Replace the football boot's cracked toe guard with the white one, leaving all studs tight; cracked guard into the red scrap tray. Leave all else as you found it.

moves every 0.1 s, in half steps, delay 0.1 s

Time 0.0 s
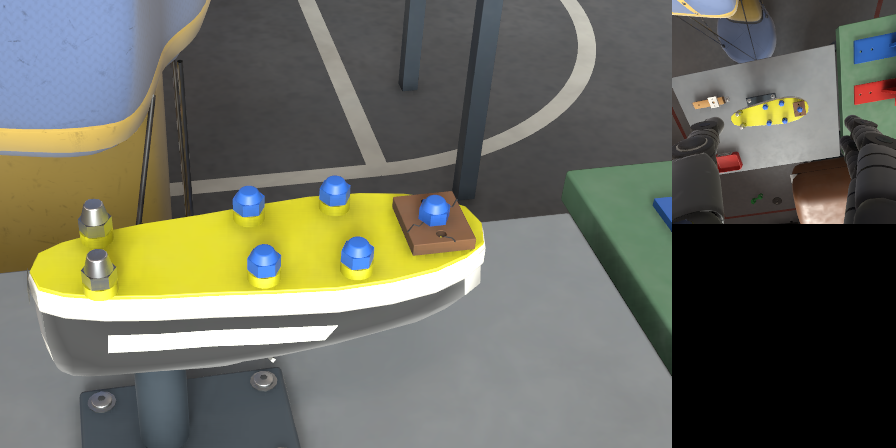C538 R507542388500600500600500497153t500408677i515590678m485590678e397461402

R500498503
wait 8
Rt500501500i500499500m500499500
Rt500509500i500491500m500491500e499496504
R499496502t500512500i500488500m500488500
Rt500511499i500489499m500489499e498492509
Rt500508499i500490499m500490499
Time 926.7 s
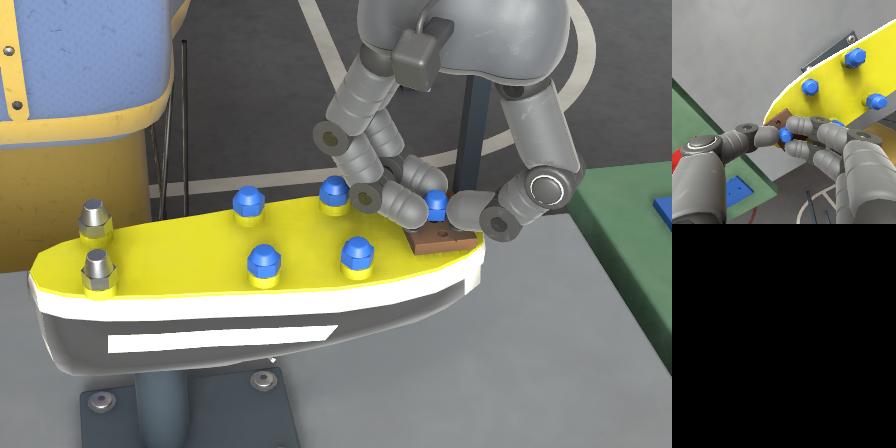C538 R520597381500600500411500546007t500483659i515511661m485512660e416464396

R502498501500496500500t500503499i500498499m500499499e505498507
Rt500505498i500497499m500498498
R500498503500496500500t500503499m500498499
R499498502t500500499i500501499m500501499
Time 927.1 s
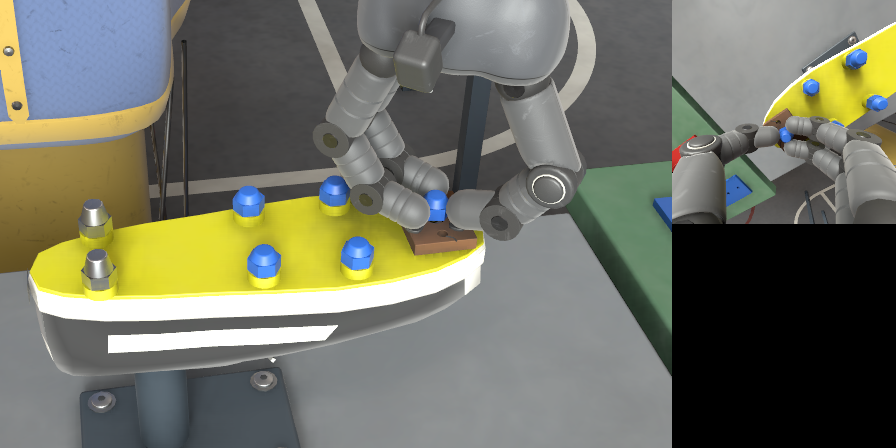C538 R521597381500600500410500544005t500484658i515511660m485511660e417463397

R499498502500498500500t500496500i500506500m500506500
Rt500494500i500509500m500509500
Ri500508501m500509501
Rm500505500
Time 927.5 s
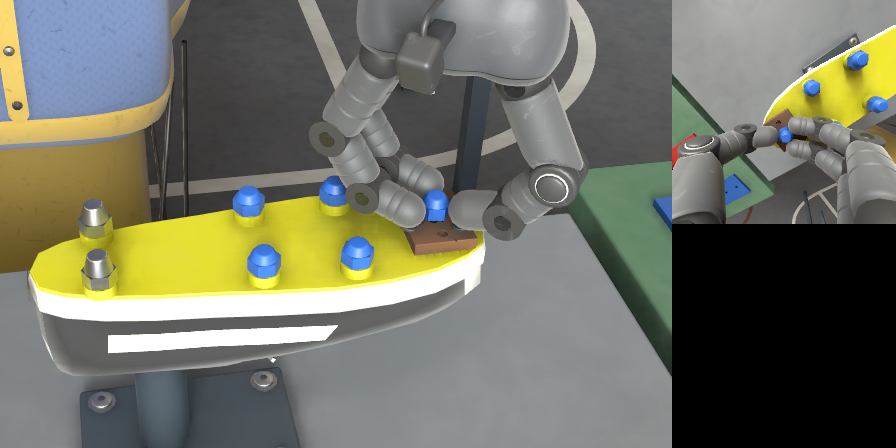C538 R520597381500600500410500543013t500481658i515516660m485516660e416463397

Ri500502500m500502500
hold
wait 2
R502498501500504500500
R502498501500506500500t500505500i500496500m500496500
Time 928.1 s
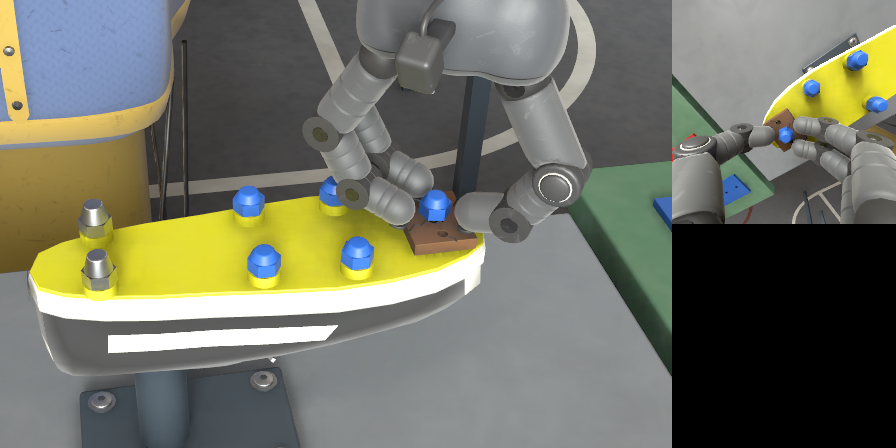C538 R521597381500600500410500544020t500478658i515520660m485520660e416463397

Rt500506500i500495500m500495500
R499498502500502500500i500495500m500495500
Rt500503500i500495500m500495500
Rt500503500i500495500m500495500
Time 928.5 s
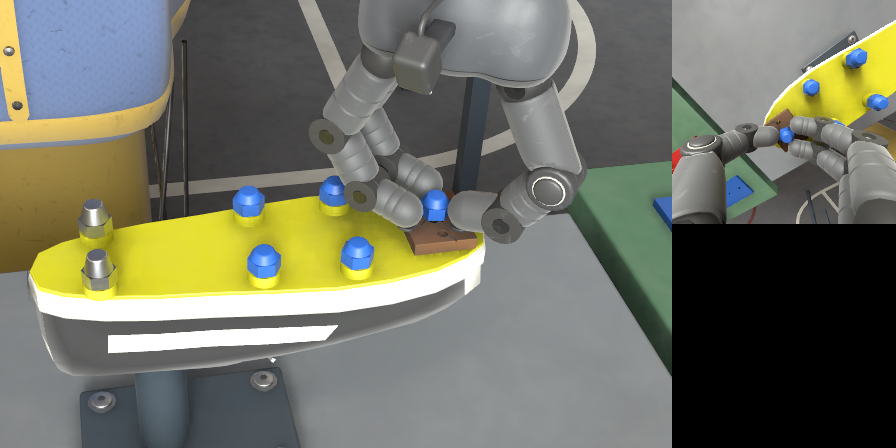C538 R521597380500600500411500545010t500483658i515516660m485516660e416464396

Ri500495500m500495500
Rt500498500i500495500m500495500
Ri500500499m500494500
R500498503499498502500t500500499i500499499m500499499
R502498501499496502500t500503499i500498499m500498498
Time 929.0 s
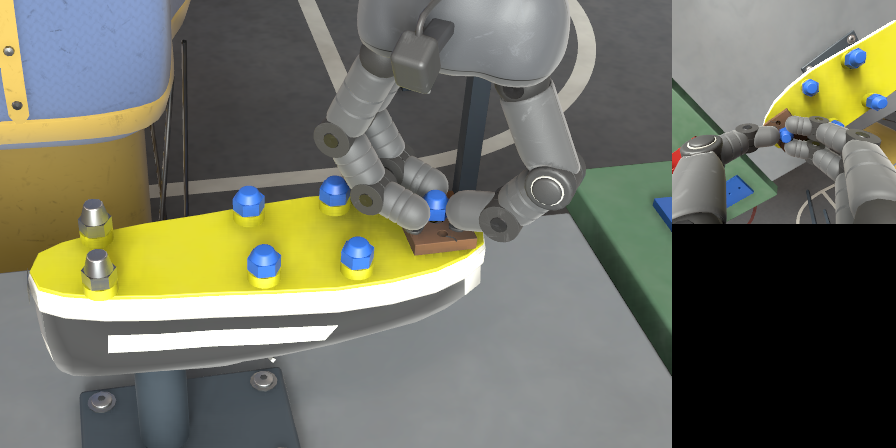C538 R520597381500600500411500545006t500483659i515511660m485511661e416463396

R502498501500496500500t500505498i500496498m500497497
Rt500503499i500497499m500497499
R500498500500498500500t500500499i500499500m500499500
Rt500498500i500501500m500501500
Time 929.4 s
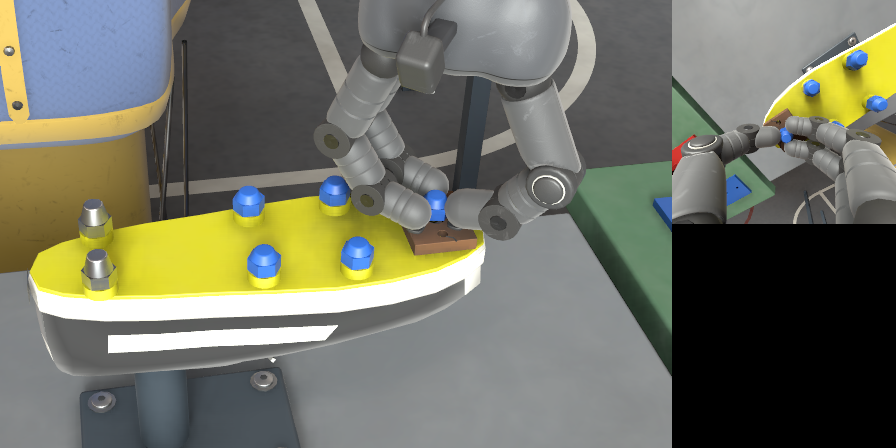C538 R521597381500600500410500543004t500485658i515511660m485511660e417463397

Rt500496500i500503500m500502500
Rt500495500i500504500m500504500
Rt500495500i500505500m500505500
Ri500509500m500509500
